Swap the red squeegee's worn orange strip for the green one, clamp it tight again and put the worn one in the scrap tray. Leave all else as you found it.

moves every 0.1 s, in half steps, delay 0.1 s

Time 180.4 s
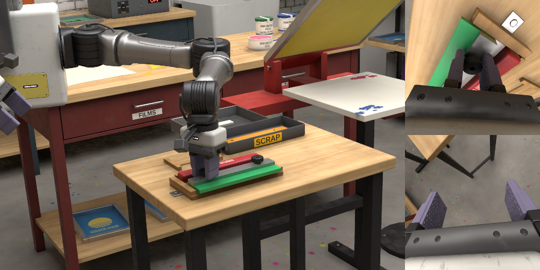C518 R391608608563577505497509400094e288606615 L492646604500600500436500577026e499596686

L499500503502612499500e501494502
L499500503502614499500
L499500503502614499500
L499500503502612499500
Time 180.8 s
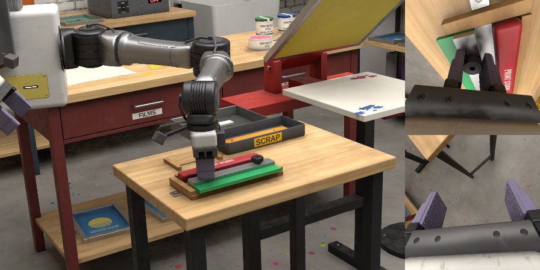C518 R391608608563577505497509400094e288606615 L492646604500600500515500599026e499596686

L499500503502612499500
L499500503502612499500
L499500503502612499500
L499500503502606499510e499494498
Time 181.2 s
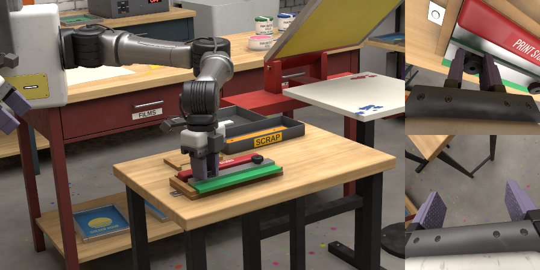C518 R391608608563577505497509400094e288606615 L492646604500600499583501555026e499596686

L499500503502566499509
L499500503502524499500
hold
hold
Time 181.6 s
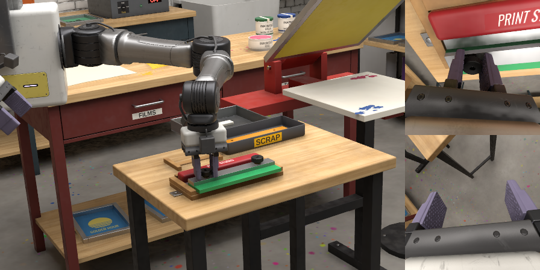C518 R391608608563577505497509400094e288606615 L492646604500600499598501518028e499595686

L500500500
L501500497502492499500
L502500499500454500500
L500500500499412498500
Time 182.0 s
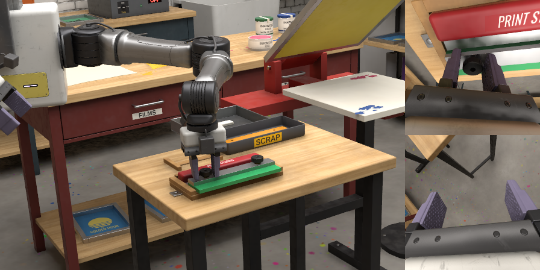C518 R391608608563577505497509400094e288606615 L492646604500600500597500525035e499595686

L498500501499392498500
L498500501500388500500
L500500500500388500500e501498502
L500500500500388500500
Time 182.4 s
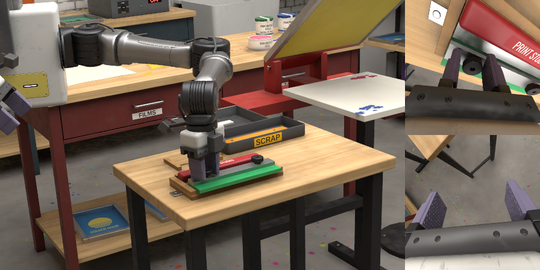C518 R391608608563577505497509400094e288606615 L492646605500600500551500586035e499596686

L500498500499388498500
L500500500499388498500
L500502500498388501500
L500500500498388501500e501498504
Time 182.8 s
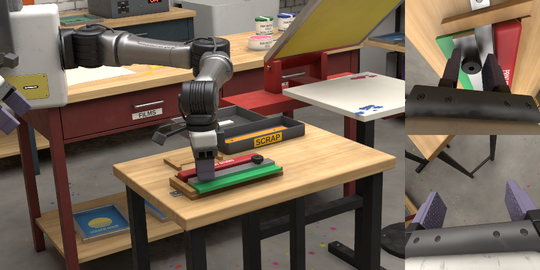C518 R391608608563577505497509400094e288606615 L492646605500600501470500595035e499596686

L501500502499388498500
L500500500499388498500
L500500500500388500500
L500500500500388500500e500494500
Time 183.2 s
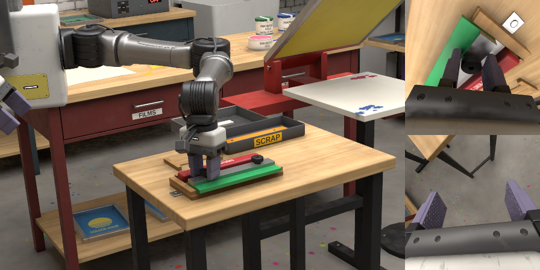C518 R391608608563577505497509400094e288606615 L492646605500600500409500542035e499596686

L500500500499388498500
L500498500499390498500
L500500500498390501500
L500500500498388501500
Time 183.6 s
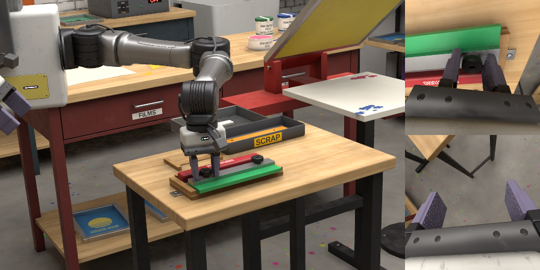C518 R391608608563577505497509400094e288607615 L492646605500600501408500461035e499596686

L500500500499388498500
L500500500499388498500
L500500500500388500500
L500500500500388500500e499498498
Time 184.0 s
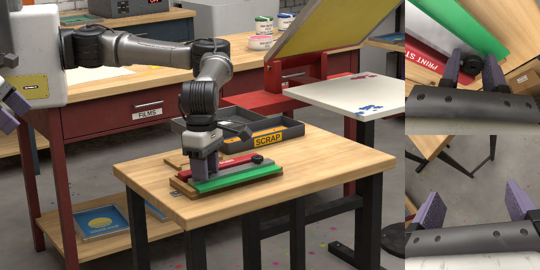C518 R391608608563577505497509400094e288607615 L492646605500600500467500406035e499597686

L500500500500388500500
L500500500499388498500
L500500500499388498500
L500500500498396501500
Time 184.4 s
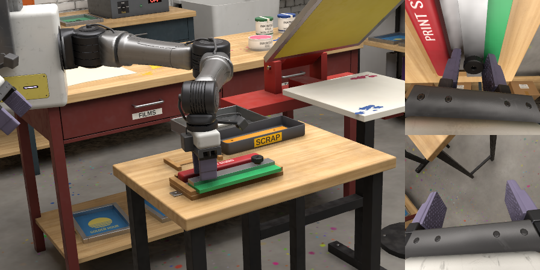C518 R391608608563577505497509400094e288607615 L492646605501600501548500412035e499597686

L500500500498434501500
L500500500500476500500
hold
L500500500500500500480
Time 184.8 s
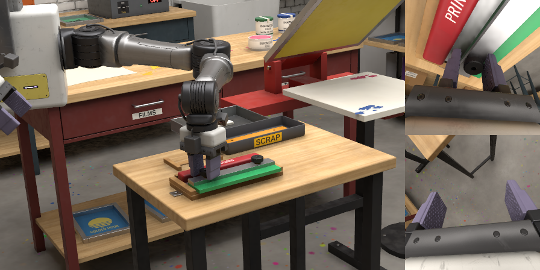C518 R391608608563577505497509400094e288607615 L492646605500600500578500438035e499597686

hold
hold
L500500500
hold
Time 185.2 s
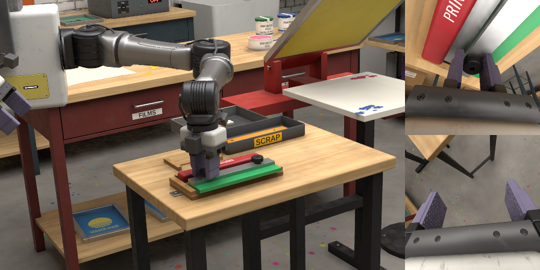C518 R391608607563577505497509400094e288607615 L492646604500600500578500438026e499597686

hold
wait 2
L498500501500544500500e501494502
L498500501500588500500
L496500501503604501500
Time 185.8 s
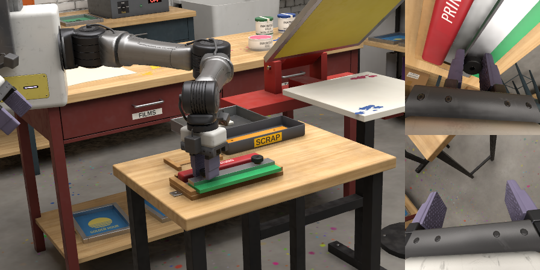C518 R391608608563577505497509400094e288606615 L492646604500600500564500423026e499596686

L496500501503606501500
L496500501503606501500
L496500501503606501500
L497500503503606501500e500494500
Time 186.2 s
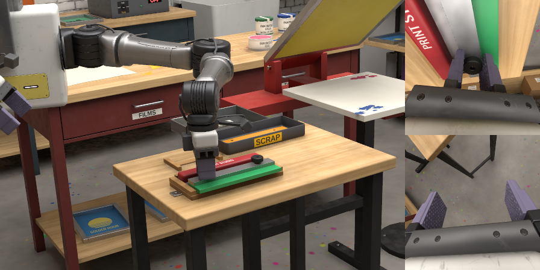C518 R391608608563577505497509400094e288606615 L492646604500600499492499400026e499597686

L497500503503606501500
L497500503503606501500
L497500503504606499500
L497500503504606499500
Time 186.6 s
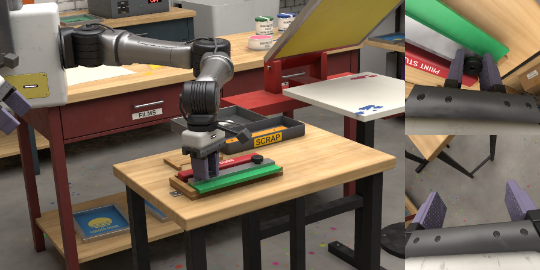C518 R391608608563577505497509400094e288606615 L492646604500600499424499435026e499596686

L497500503502606499500
L497500503502606499500
L497500503502604499500e500494500
L499500503502606499500
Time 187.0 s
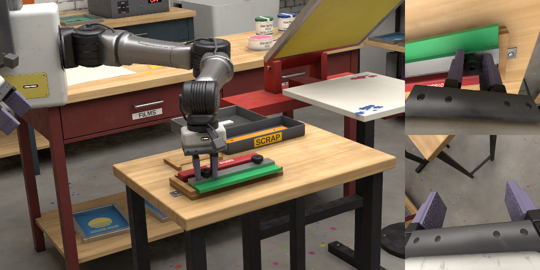C518 R391608608563577505497509400094e288606615 L492646604500600499400500507026e499596686

L499500503504606499500
L499500503502606499500
L499500503502604499500
L499500503502596499500
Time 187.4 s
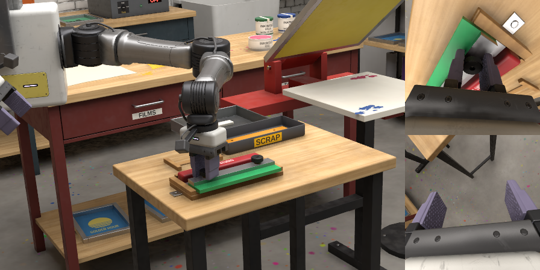C518 R391608608563577505497509400094e288606615 L492646604500600500434500575026e499596686

L499500503503586501500
L499500503503572501500
L499500503503554501500
L499500503500532500500
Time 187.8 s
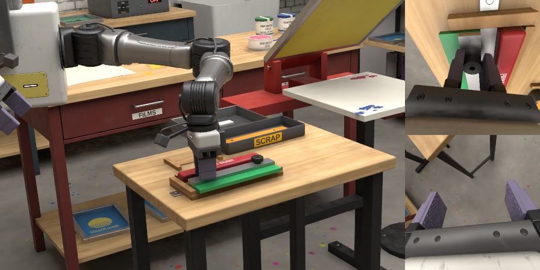C518 R391608608563577505497509400094e288606615 L492646604500600500485500599026e499596686

L499500503500514500500
L499500503500500500500
hold
hold
hold
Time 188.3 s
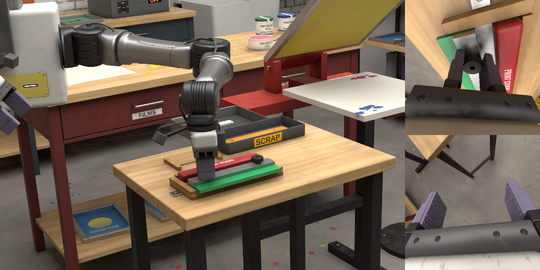C518 R391608608563577505497509400094e288606615 L492646604501600500493500600026e499596686

hold
L498500501500500500500
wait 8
L500500500500500500511
hold
hold
hold
hold
hold
L500494500
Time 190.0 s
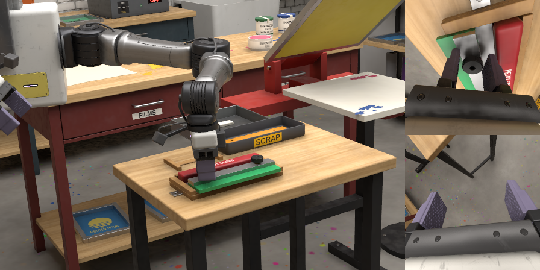C518 R391608608563577505497509400094e288606615 L492646604501600500493500600037e499596686

L500482500500498500500
L497462503497492497500
L491440512488484491500
L484426522476468485532
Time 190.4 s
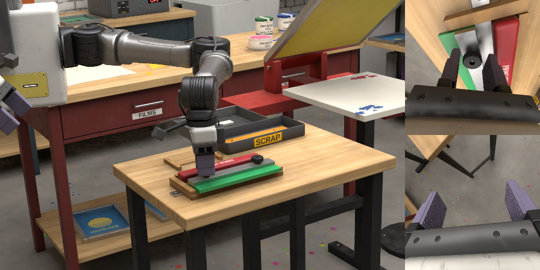C518 R391608608563577505497509400094e288606615 L491640605502600498489502599037e500593688

L474426535456448477500
L465434544441434476500
L460444548431430479500
L459454546428436487500
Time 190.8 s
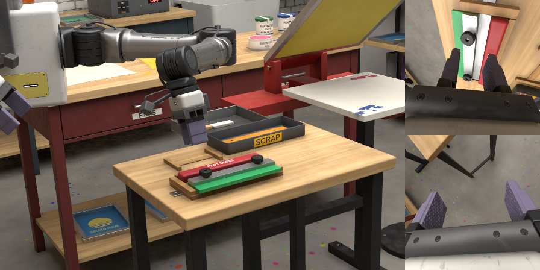C518 R391608608563577505497509400094e288606615 L486625613525592469455539580045e506591704

L462462543430444493500
L469472534440456498500
L478480522458472500500
L488490513477486500500
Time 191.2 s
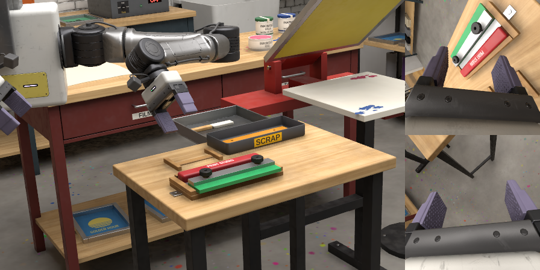C518 R391608608563577505497509400094e288606615 L478617621546569443436569532069e507592712

L498496505491494499500
hold
hold
hold
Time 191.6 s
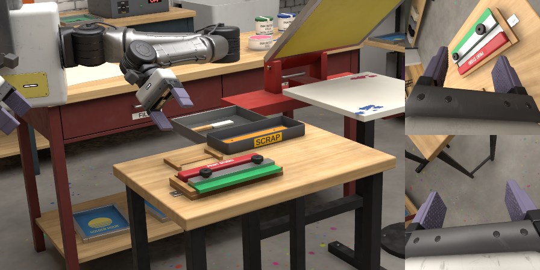C518 R391608608563577505497509400094e288606615 L477616622549564441435572524069e507592712

hold
hold
hold
hold
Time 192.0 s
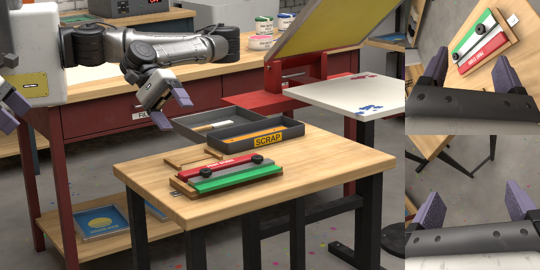C518 R391608608563577505497509400094e288606615 L477616622548564441435572525069e507592712

hold
hold
hold
hold
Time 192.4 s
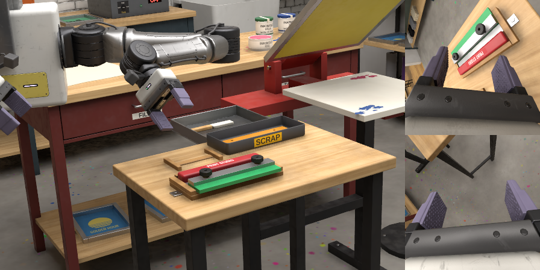C518 R391608608563577505497509400094e288606615 L477616622548564441435572525069e507592712

done
